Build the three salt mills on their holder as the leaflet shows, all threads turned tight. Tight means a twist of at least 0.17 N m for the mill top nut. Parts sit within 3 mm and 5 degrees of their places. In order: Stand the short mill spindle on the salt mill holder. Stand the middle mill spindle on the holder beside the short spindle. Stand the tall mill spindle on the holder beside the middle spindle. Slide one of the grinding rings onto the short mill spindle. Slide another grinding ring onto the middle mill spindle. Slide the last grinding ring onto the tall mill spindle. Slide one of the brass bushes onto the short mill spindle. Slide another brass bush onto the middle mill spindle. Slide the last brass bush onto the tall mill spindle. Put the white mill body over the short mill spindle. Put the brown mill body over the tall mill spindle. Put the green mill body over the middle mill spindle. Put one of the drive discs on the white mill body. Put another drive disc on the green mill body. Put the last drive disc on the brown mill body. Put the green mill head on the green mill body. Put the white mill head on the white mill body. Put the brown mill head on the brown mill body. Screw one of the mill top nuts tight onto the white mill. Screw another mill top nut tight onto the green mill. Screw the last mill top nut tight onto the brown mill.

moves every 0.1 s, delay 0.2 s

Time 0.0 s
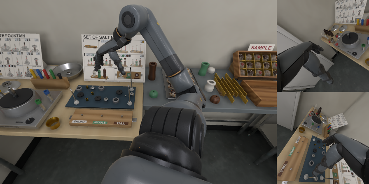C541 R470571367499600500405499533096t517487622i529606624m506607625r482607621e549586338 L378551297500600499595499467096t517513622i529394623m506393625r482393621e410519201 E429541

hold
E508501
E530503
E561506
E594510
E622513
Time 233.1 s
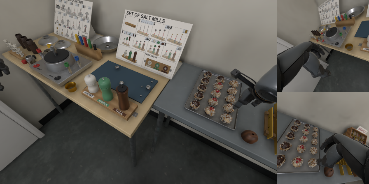C548 R597601328494599509582500557034t517520624i526570625m506569625r487540567e624527233 L390572327500600499547499412060t516492624i527415625m506415625r487460566e380524218 E500549

R457481527501497500500t500505500i499494500m500495500
R455481524501497500500t500505500i499494500m500495500e487491545
R455481523500497500500t500505500i499494500m500495500e483489544
R455480523500497500500t500506500i499494500m500495500e480490542
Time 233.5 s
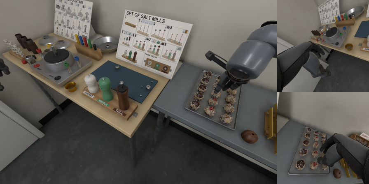C548 R579593340494599509580500560021t517526624i525563625m506563625r487540567e622525255 L390572327500600499547499412060t516492624i527415625m506415625r487460566e381524218 E500549

R455481522t500506500i499493500m500495500e478492540
R453482518500498500500t500506500i499493500m500495500e475492538
R451483515500497500500t500506500m500495500e473492535
R451485510500497500500t500506500i500497499m500495500e471492532
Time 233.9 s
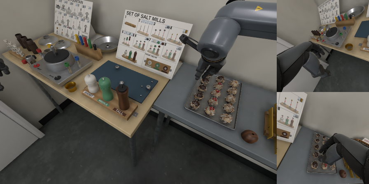C548 R559584350494599508578500562008t517532624i524555625m506557625r487540567e613521274 L390572327500600499547499412060t516492624i527415625m506415625r487460566e381524218 E500549

R450487505501497501500t500506500e470492528
R451489501501497501500t500506500
R451491497500497500500t500505498i500498499m500498499
R452493492500497500500t500508497i500495498m500496498r500500498
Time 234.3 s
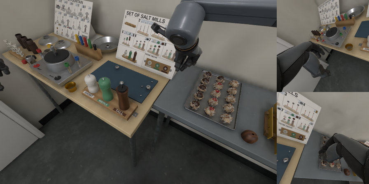C548 R537578353493599508575500566000t517539624i524552625m506552625r487540567e601517288 L390572327500600499547499412060t516492624i527415625m506415625r487460566e381524218 E500549

R452494489500497500500t500506497i500496498m500497498r500500497
R452494488500497500500t500503499i500497499m500499499r500500497
R452494487m500499500r500500497
R453495487500498501500r500500497
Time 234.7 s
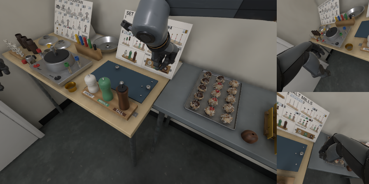C548 R516575349493599508572500569000t517541623i524552624m506550624r487541564e586515297 L390572327500600499547499412060t516492624i527415625m506415625r487460566e381524218 E500549

R453496487500497501500r500501498
R453495487500497500500t501504499
R456496488501497500500
R468504491
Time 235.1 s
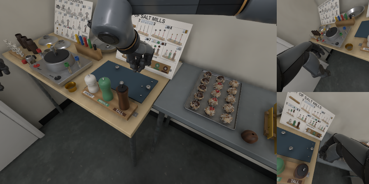C548 R496573344493599507570500571000t516540623i524552625m506550624r487541561e570514303 L390572327500600499547499412060t516492624i527415625m506415625r487460566e381524218 E500549

R483512495500499501500
R495510498
hold
R501500500
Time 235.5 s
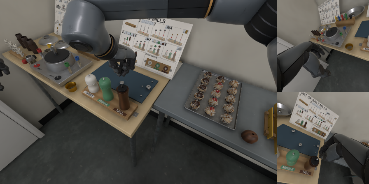C548 R484576340493599507568500573000t517540623i524552625m506550624r487541561e558515306 L390572327500600499547499412060t516492624i527415625m506415625r487460566e381524219 E500549

hold
hold
hold
R511501503t500501500i500501500m500503500
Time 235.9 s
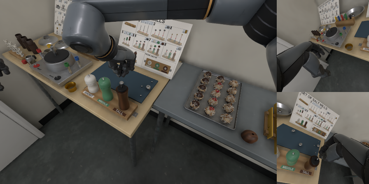C548 R484576340492599508568500573000t517540623i524552625m506550624r487541561e557515306 L390572327500600499547499412060t516492624i527415625m506415625r487460566e381524218 E500549

R524501507500501500500t500488501i501510501m500515502r500499502
R538501510500502500500t500475501i503528501m500527502r500499505
R547501512500503500500t500469500i503527500m500526500e539497491
R552502514500503500500t500478499i502518499
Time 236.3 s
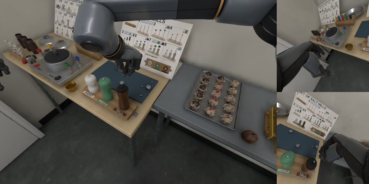C548 R490576342492599508569500573006t517535624i524557625m506558625r487541562e562515305 L390572327500600499547499412060t516492624i527415625m506415625r487460566e381524218 E500549

R552502514500503500500i501511499m500512499
R552502514500503499500r500500501
R552502513500503499500
R552502511500503500500
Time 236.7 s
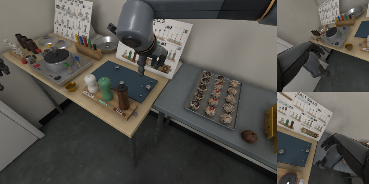C548 R512577349492599508572500570057t517509624i527582625m506582625r487540566e579515301 L390572327500600499547499412060t516492624i527415625m506415625r487460566e381524218 E500549

R552504508500503500500
R553506503499503499500
R553507499499503499500
R552508494500503500500
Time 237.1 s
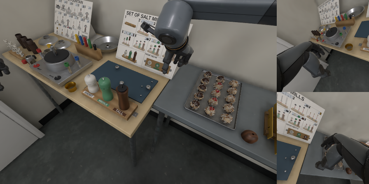C548 R535578353492599509575500566060t517509624i527585625m506585625r487540567e596517292 L390572327500600499547499412060t516492624i527415625m506415625r487460566e381524218 E500549

R551510489500503500500
R550512484500503500500e527504462
R548513480500503499500
R546513478500503499500
